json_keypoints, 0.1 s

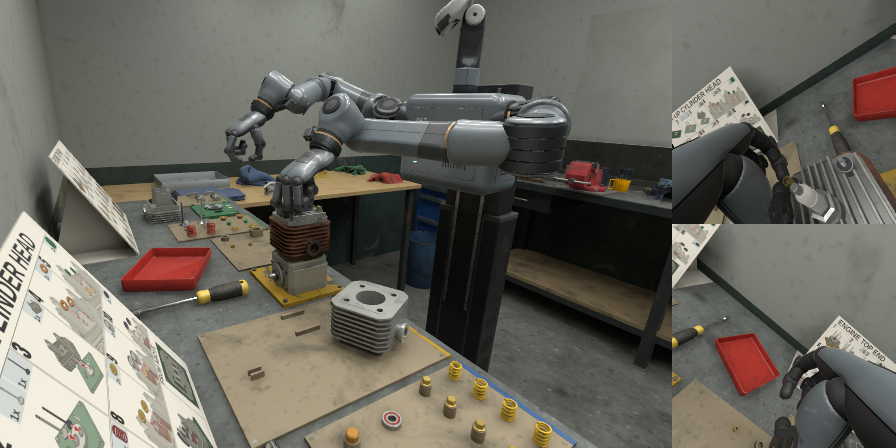R 529 -327 236, -1 0 -100, 100 -10 -1, 9, tips 17 28 107, 26 64 109, 6 43 74, -13 40 67. L 579 -9 174, 0 0 -100, -99 -13 0, 0, tips 17 -41 106, 25 -55 107, 6 -44 69, -13 -40 61. Base. Camera 977 583 379, -62 -73 -29, -77 64 4
{"right": {"points": [529.3, -327.0, 356.0, 514.2, -325.6, 236.1, 543.1, -328.5, 235.9], "thumb": [17.4, 28.3, 107.3], "index": [25.6, 64.5, 108.7], "middle": [5.6, 43.3, 74.4], "ring": [-13.1, 40.2, 66.6]}, "left": {"points": [578.9, -8.8, 294.2, 569.2, -10.1, 174.1, 589.0, -7.5, 174.2], "thumb": [16.7, -40.9, 106.1], "index": [24.7, -55.3, 107.5], "middle": [5.6, -44.0, 69.0], "ring": [-13.2, -39.9, 61.1]}, "base": [0.0, 0.0, 0.000]}

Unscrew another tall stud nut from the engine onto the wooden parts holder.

{"right": {"points": [529.3, -326.8, 356.1, 514.2, -325.4, 236.2, 543.2, -328.3, 236.1], "thumb": [17.5, 27.4, 107.3], "index": [25.7, 64.4, 108.8], "middle": [5.6, 43.5, 74.1], "ring": [-13.2, 40.2, 66.1]}, "left": {"points": [579.3, -11.5, 296.0, 568.5, -12.4, 176.1, 588.3, -9.5, 175.9], "thumb": [18.7, -45.9, 104.1], "index": [24.7, -51.3, 105.4], "middle": [5.6, -44.0, 66.9], "ring": [-13.2, -39.9, 59.0]}, "base": [0.0, 0.0, -0.001]}
